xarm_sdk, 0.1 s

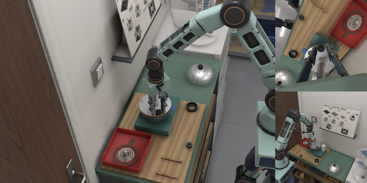R 500 -52 1006, 0 0 -100, 76 64 0, 36. Base. Camera 257 1007 2188, 21 -68 -70, -97 -22 -8
arm.set_servo_cartesian([500.5, -51.6, 1005.9, 180.0, -0.2, 130.1])
arm.set_gripper_position(220)
base.move(0.0, 0.0, 0.0)

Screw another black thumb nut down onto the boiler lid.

arm.set_servo_cartesian([500.5, -51.6, 1005.9, 180.0, -0.2, 154.6])
